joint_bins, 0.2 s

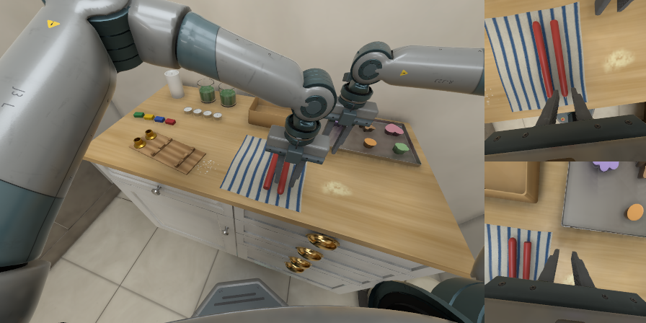R joints 112 59 -109 118 -80 85 -99, 518 -332 200, 0 0 -100, -42 -91 0, 31. L joints 112 -6 -102 105 108 -72 82, 411 -161 194, 1 0 -100, -42 -91 0, 31. Torso joints 648. Base. Head -6 49. Camera 132 -11 609, 65 -6 -75, -10 -99 0

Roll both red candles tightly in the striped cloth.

125 112 124 124 127 120 138 62 123 116 125 123 123 132 135 63 127 128 128 128 128 128
